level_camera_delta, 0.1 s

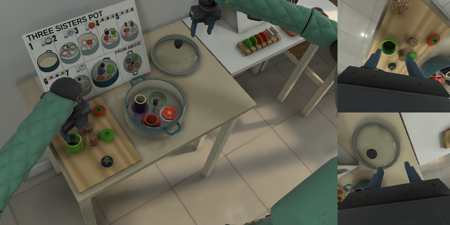R 227 955 1019, 0 100 0, 95 0 30, 58. L -198 998 568, 1 100 1, 62 -1 78, 66. Base. Camera 1917, 9 83 55, 99 -10 0

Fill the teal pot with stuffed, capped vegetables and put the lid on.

R500500500500500500500 L490506491499500501500 B500500500
